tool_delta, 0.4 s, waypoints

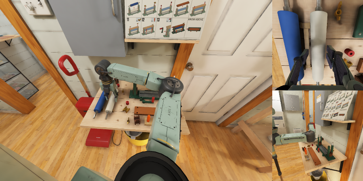R -177 495 443, 0 100 0, 100 0 -7, 56. Base. Head 21 43. Camera 540, 0 69 73, 100 0 0

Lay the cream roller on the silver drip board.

R500500500500500500477 B500500500 E499499
